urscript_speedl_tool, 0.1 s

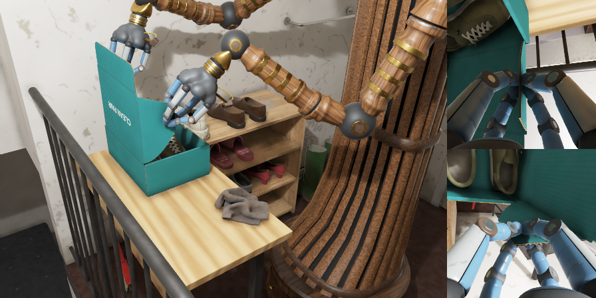R -344 499 1322, -31 89 -34, -94 -33 1, 3, tips 0 -11 176, 11 0 177, -1 11 178, -10 1 177. L -151 528 1053, -66 73 -19, 69 48 -55, 1, tips 0 10 177, 11 -1 178, 0 -10 178, -12 1 178. Base. Camera 777, 1 51 86, 100 -1 0

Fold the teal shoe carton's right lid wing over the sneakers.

speedl(in_tool([0.019, -0.069, 0.005, -0.31, -0.18, 0.58]), a=5) # right
rq_move(255) # right
set_thumb([0.000, 0.000, 0.000]) # right
set_index([0.000, 0.000, 0.000]) # right
set_middle([0.000, 0.000, 0.000]) # right
set_ring([0.000, 0.000, 0.000]) # right
speedl(in_tool([0.068, -0.025, -0.002, -0.17, -0.49, -0.50]), a=5) # left
rq_move(255) # left
set_thumb([0.000, 0.000, 0.000]) # left
set_index([0.000, 0.000, 0.000]) # left
set_middle([0.000, 0.000, 0.000]) # left
set_ring([0.000, 0.000, 0.000]) # left
set_base([0.000, 0.000, 0.00])
